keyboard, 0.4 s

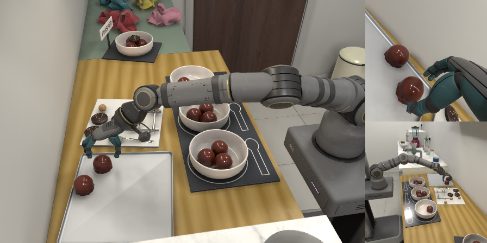R -216 645 633, -17 98 -3, -97 -18 -15, 58, tips 13 4 104, 17 74 105, 3 75 105. Base. Camera 697, 0 64 77, 100 0 0

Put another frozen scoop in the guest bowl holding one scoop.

> a3 f15 s3
